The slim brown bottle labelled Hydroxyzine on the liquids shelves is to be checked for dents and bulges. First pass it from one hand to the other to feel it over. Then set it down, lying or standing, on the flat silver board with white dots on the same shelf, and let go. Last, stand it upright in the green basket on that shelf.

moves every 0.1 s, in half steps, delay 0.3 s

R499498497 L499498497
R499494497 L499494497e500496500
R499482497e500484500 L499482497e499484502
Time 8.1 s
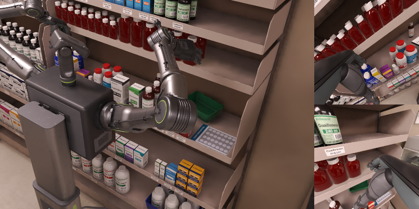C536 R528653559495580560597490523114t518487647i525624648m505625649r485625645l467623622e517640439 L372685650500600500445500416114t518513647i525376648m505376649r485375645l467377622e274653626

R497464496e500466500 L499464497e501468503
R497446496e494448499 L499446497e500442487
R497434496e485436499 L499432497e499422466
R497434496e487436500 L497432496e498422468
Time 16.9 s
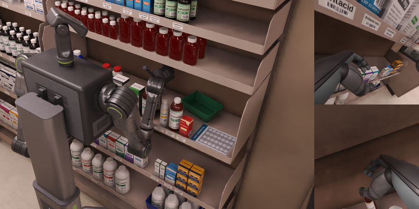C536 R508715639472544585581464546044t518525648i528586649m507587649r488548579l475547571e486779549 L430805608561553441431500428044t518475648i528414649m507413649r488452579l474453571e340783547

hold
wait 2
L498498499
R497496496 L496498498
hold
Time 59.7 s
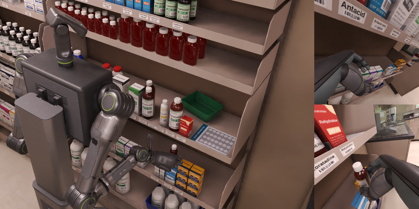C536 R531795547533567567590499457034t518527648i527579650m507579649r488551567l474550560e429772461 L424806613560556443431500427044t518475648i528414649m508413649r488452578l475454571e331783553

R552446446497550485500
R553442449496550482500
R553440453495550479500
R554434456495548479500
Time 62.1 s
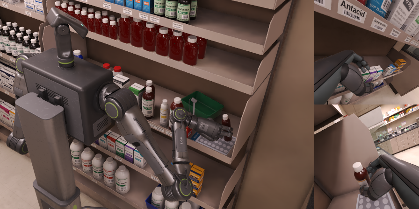C536 R590739545574549545559484421034t518527648i527579649m507579649r488551567l474550560e529762470 L425806613560556443431500427044t518475648i528414649m508413649r488452578l475454571e331783553

R497522528494456521500
R494522520494458520500
R495522515494464517500
R494518508495470515500
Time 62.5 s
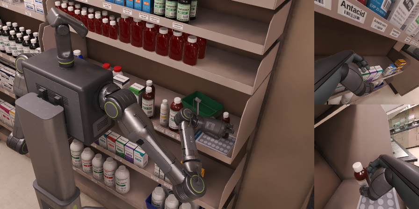C536 R590743552554558561579491439034t518527648i527579649m507579649r488551567l474550560e539745458 L425806613560556443431500427044t518475648i528414649m508413649r488452578l475454571e331783553

R495512506496478512500
R494508504496486507500
R496504500497492505500
hold
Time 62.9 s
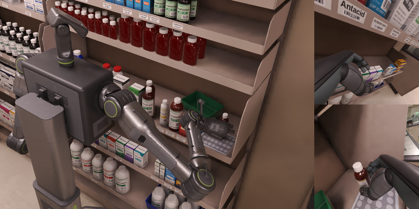C536 R589747555535564568590497456034t518527648i527579649m507579649r488551567l474550560e544728448 L425806613560556443431500427044t518475648i528414649m508413649r488452578l475454571e331783553

hold
hold
Rt501516497i499490498m500495499
Rt500505499i500497499m500498499
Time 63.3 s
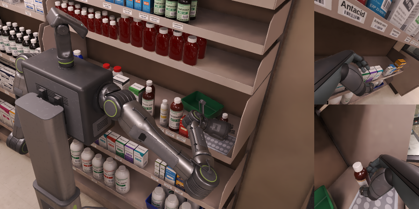C536 R589748556530566569592499460034t518527648i528579649m507579649r488551567l474550560e546720445 L424806613560556443431500427044t518475648i528414649m508413649r488452578l475454571e331783553

Rt500499500i500501500m500501500
hold
Rt500499500i499500500m500501500
Ri499500500m500501500
Rt500497500i500503500m500503500
Rt500494500i500509500m500508500r500499502l500498502
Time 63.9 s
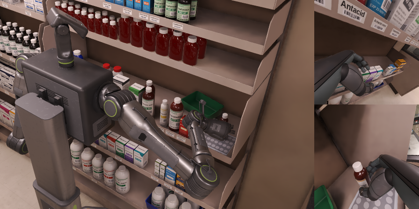C536 R589748556530566569592499461038t518525648i528581650m508581649r488551567l474550560e546720445 L425806613560556443431500427044t518475648i528414649m508413649r488452578l475454571e331783553

Rt499491500i500513499m500510500r500499505l500499504
Rt500490500i500512499m500512500r500496506l501497505
Rt500490500i501510500m500511500r500498507l501499506
Rt500494500r500500505
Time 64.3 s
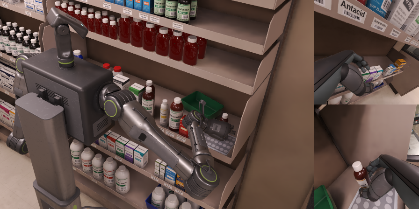C536 R589748556530566569592500461048t518521648i528587650m508587649r488550568l474548561e546720445 L425806613560556443431500427044t518475648i528414649m508413649r488452578l475454571e331783553

Rt500498500r500501504l500500504
Rt500501500r500500503
R496496498l500500502
R488490487494504504500
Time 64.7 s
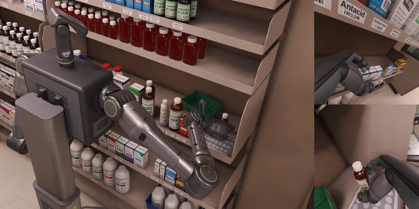C536 R589748556530566569592499461070t518511648i528599650m508599649r488548576l474547568e546720445 L425806613560556443431500427044t518475648i528414649m508413649r488452578l475454571e331783553

R481484477486508506500r500500501l501500501
R474478467477510511500
R475478465474510511500
R480482469476506512500
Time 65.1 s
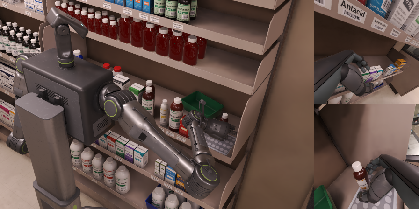C536 R588748555530568567591500460070t518512648i528599650m508599649r488548578l474547570e547719445 L425806613560556443431500427044t518475648i528414649m508413649r488452578l475454571e331783553

R486488475479504510500
R490492484
hold
R496496495497500501500
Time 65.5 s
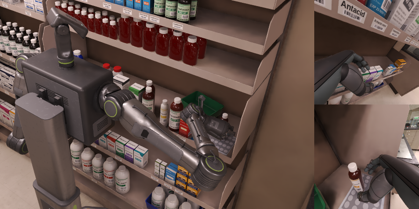C536 R585745549529578556589500455070t518512648i528599650m508599649r488548579l475547571e552710447 L424806613560556443431500427044t518475648i528414649m508413649r488452578l475454571e331783553

hold
hold
hold
R501494507506504501500
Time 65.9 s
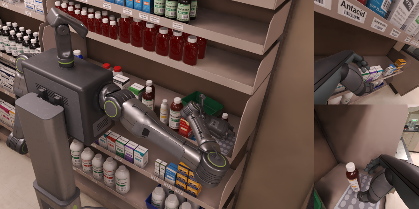C536 R584745547527581552589499455070t518512648i528599650m508599649r488548579l475547571e553705447 L425806613560556443431500427044t518475648i528414649m508413649r488452578l475454571e331783553

R505492516513506500500
R512488529520504497500
R518488536524500492500
R518486536523496489500
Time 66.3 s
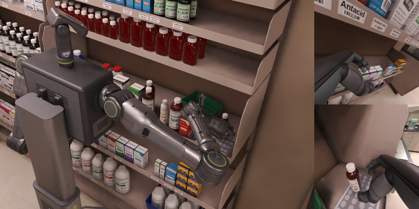C536 R585745547528580553589500454070t518512648i528599650m508599649r488548579l475547571e553705447 L425806613560556443431500427044t518475648i528414649m508413649r488452578l475454571e331783553

R514486530520492488500
R508486520515492488500
R503486511511492488500
R499490506
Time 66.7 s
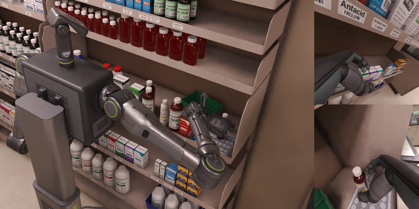C536 R588743554530572563589503454070t518512648i528599650m508599649r488548579l475547571e553710448 L425806613560556443431500427044t518475648i528414649m508413649r488452578l475454571e331783553

hold
hold
hold
hold
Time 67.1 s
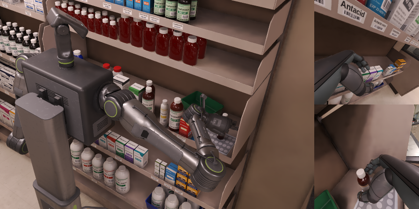C536 R589741556532566568591500458070t518512648i528599650m508599649r488548579l475547571e551711447 L424806613560556443431500427044t518475648i528414649m508413649r488452578l475454571e331783553

hold
hold
hold
R496496498
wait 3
Rt500504500i500497500m500497500
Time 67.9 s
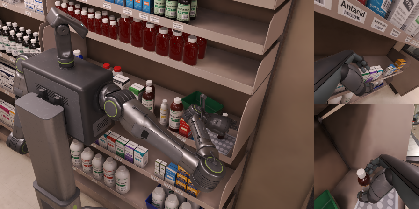C536 R589741556532566568591500458070t518512648i528599650m508599649r488548579l475547571e551711447 L425806613560556443431500427044t518475648i528414649m508413649r488452578l475454571e331783553

Rt500505500i500496500m500495500
Rt500505500i500496500m500495500
Rt500504500i500495500m500495500
Rt500504500i500495500m500495500
Rt500504500i500494500m500495500
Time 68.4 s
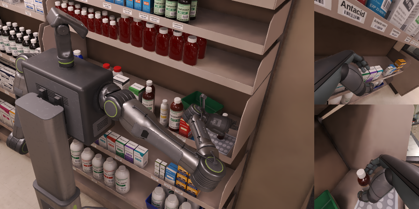C536 R589741556532566568591500458064t518515648i528597650m508597649r488548579l475547571e551711447 L425806613560556443431500427044t518475648i528414649m508413649r488452578l475454571e331783553

Rt500504500i500494500m500495500
Rt500504500i500494500m500495500
Rt500504500i500494500m500495500
Rt500504500i500493500m500495500
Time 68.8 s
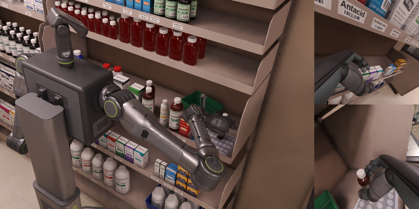C536 R589741556532566568591500458053t518519648i528591650m508590649r488548579l475547571e551711447 L425806613560556443431500427044t518475648i528414649m508413649r488452578l475454571e331783553

Rt500504500i500493500m500495500
Rt500504500i500493500m500495500
Rt499500500i500496500m500495500
Ri500499499m500498500
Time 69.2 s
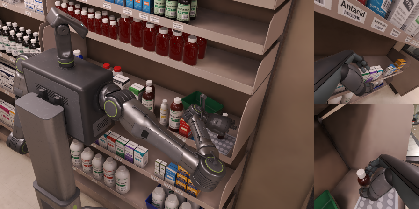C536 R589741556532566568591500458042t518524648i528583650m507584649r488548579l475547571e551711447 L425806613560556443431500427044t518475648i528414649m508413649r488452578l475454571e331783553

R496498500t500509498i499495498m500498499r500500499l500500499
Rt501518497i499492498m500495498r500500496l500500497
Rt502523495i498489497m500492497
Ri498488497r500500496l501501497
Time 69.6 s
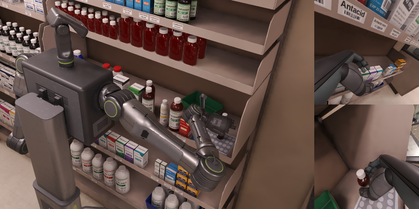C536 R589740556532566568591500458038t518524648i529579650m508580649r488548579l475547571e551711447 L425806613560556443431500427044t518475648i528414649m508413649r488452578l475454571e331783553

Rt502521495i498487497m499490497r500500497l501501497
Rr500500497l501501497
Rr500500497l500500497
Rr500501497l500500497
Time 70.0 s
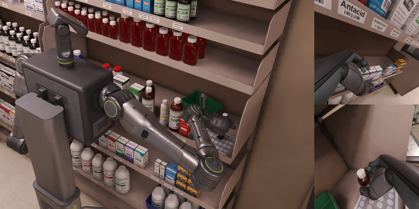C536 R589741556532566568591500458034t518527648i528579649m508580649r489548575l475547568e551711447 L425806613560556443431500427044t518475648i528414649m508413649r488452578l475454571e331783553

Rr500501497
Rr499501497l500501497
R496496500
R490484511501494498500r499501498
R485468524502486496500r500502499l500501499
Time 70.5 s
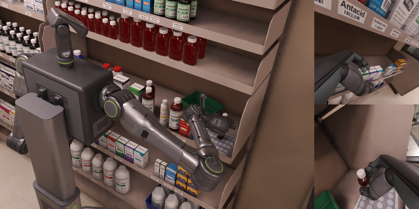C536 R589741556532566568591500458034t518527648i528578650m507579649r489548569l475548563e551711447 L425806613560556443431500427044t518475648i528414649m508413649r488452578l475454571e331783553

R477446540501478494500
R471428553503470490500
R466420563505466485500r500501499
R465420569509462482500
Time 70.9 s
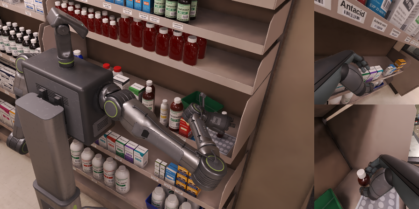C536 R588738558529565570592499462034t517527648i528578650m507579649r488550567l474549561e552710447 L425806613560556443431500427044t518475648i528414649m508413649r488452578l475454571e331783553

R463428573513460480500
R462440575513460480500
R458462582516460481500
R460484587517460484500
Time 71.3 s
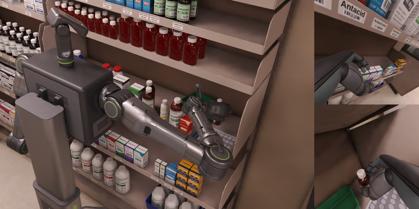C536 R583726569520561577598492480034t517527648i528578650m507579649r488551567l474550560e556700449 L424806613560556443431500427044t518475648i528414649m508413649r488452578l475454571e331783553

R466510593514464489500
R476530596509468496500
R482546596500472504500
R487554596489474512500
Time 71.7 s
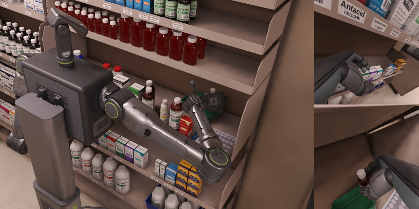C536 R576720583507553584599483502034t517527648i528578650m507579649r488551567l474550560e557708453 L424806613560556443431500427044t518475648i528414649m508413649r488452578l475454571e331783553

R489558591483474516500
R492558581477476518500
R494552564477478515500
R495546545477482511500
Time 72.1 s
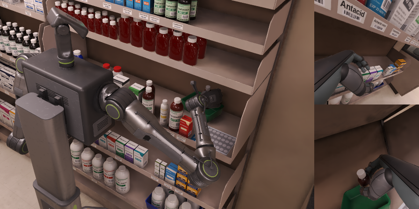C536 R573727599492554584597486518034t517527648i528578650m507579649r488551567l474550560e553734468 L425806613560556443431500427044t518475648i528414649m508413649r488452578l475454571e331783553

R497536528481486506500
R498528517487490504500
hold
R498506504496496500500
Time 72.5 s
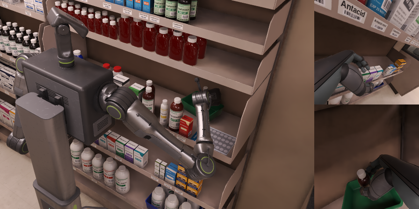C536 R572737610478563574595497531034t517527648i528578650m507579649r488551567l474550560e552744484 L425806613560556443431500427044t518475648i528414649m508413649r488452578l475454571e331783553

hold
hold
hold
Rt502516496i499491497m500493497
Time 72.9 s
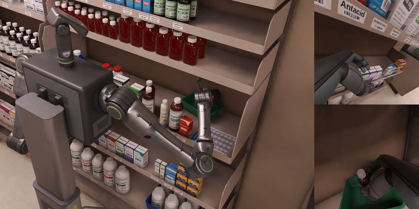C536 R572740611474566570594500535034t518527648i528578650m507579649r488551567l474550560e552746488 L425806613560556443431500427044t518475648i528414649m508413649r488452578l475454571e331783553

Rt501505499i500497499m500498499
Rt500499500i500501500m500501500
R496498500
Ri500501500m500501500
Rt499500500i500501500m500501500
Rt500498500i500503500m500503500
Rt500494500i499508500m500508500r500499502l500498502
Rt500491500i499512500m500510500r500499505l500499504
Rt500490500i500513500m500511500r500496506l501497505
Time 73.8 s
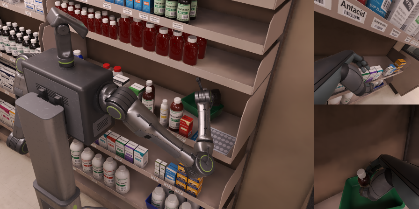C536 R572740611474567570594500535039t518524648i529580650m507582649r488551567l474550560e552746489 L425806613560556443431500427044t518475648i528414649m508413649r488452578l475454571e331783553

Rt500490500i500511499m500510500r500498507l501499506
Rt500495500m500507500r500500505
Rr500501504l500500504
Rt500501500i500501500r500500503
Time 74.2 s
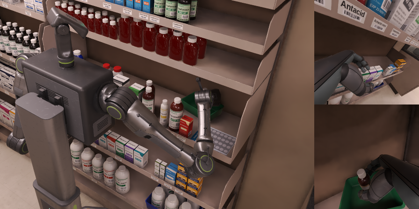C536 R572740611474567570594500535061t518515648i528594650m507593649r488548572l474547565e552746489 L425806613560556443431500427044t518475648i528414649m508413649r488452578l475454571e331783553

R497498496501500503500l500500502
R505494482502500510500r500500502
R513492462502500519500t500501500
R525486438502502528500l501500501
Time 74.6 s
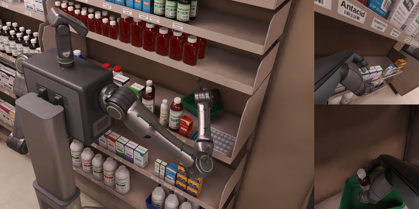C536 R572740611474567570594500535069t518512648i528599649m507598649r489548577l474547570e552746489 L425806613560556443431500427044t518475648i528414649m508413649r488452578l475454571e331783553

R533484422501502537500
R534482416502504544500
R528482418502504548500
R503482428502502548500
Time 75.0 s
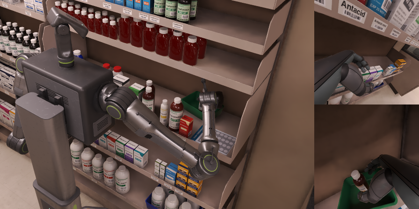C536 R574739605467563571593510534068t518512648i528599649m507599649r489548579l475547571e555739481 L425806613560556443431500427044t518475648i528414649m508413649r488452578l475454571e331783553

R475484435501496547500
R445488445494490546500
R428492448487484543500
R428500448476482533500
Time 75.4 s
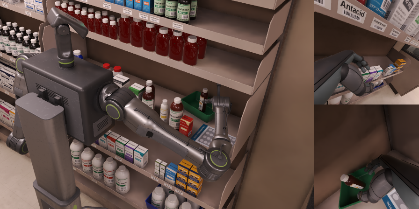C536 R578736592453551572588534533068t518513648i528599649m507599649r489548579l475547571e559717463 L425806613560556443431500427044t518475648i528414649m508413649r488452578l475454571e331783553

R438508446469480522500
R457516449465482511500
R472520454467484503500
R485520463473486500500
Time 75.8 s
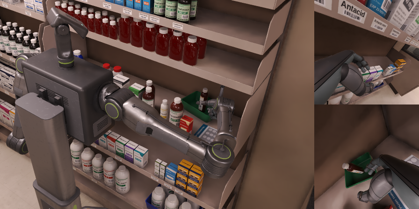C536 R567735582437544564575556535068t518513648i528599649m507599649r489548579l475547571e559702455 L424806613560556443431500427044t518475648i528414649m508413649r488452578l475454571e331783553

R492516471479488496500
R496510482
hold
hold
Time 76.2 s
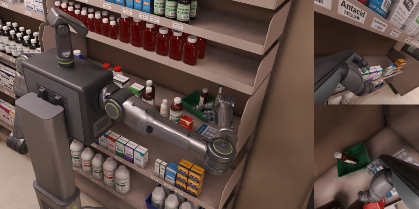C536 R562739574431552550570564531068t518513648i528599649m507599649r489548579l475547571e560697455 L425806613560556443431500427044t518475648i528414649m508413649r488452578l475454571e331783553

hold
hold
hold
hold
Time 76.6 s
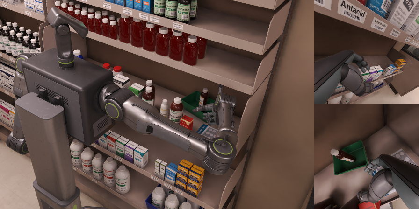C536 R562740573430554547570565530068t518513648i528599649m507599649r489548579l475547571e560698455 L425806613560556443431500427044t518475648i528414649m508413649r488452578l475454571e331783553

hold
hold
hold
hold
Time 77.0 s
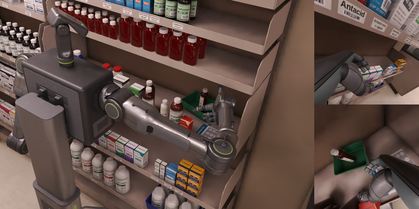C536 R562740573430554547570565530068t518513648i528599649m507599649r489548579l475547571e560698455 L425806613560556443431500427044t518475648i528414649m508413649r488452578l475454571e331783553

hold
hold
hold
hold
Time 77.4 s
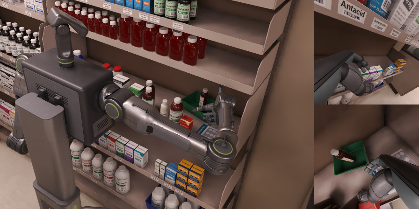C536 R562740573430554547570565530068t518513648i528599649m507599649r489548579l475547571e560698455 L425806613560556443431500427044t518475648i528414649m508413649r488452578l475454571e331783553

done
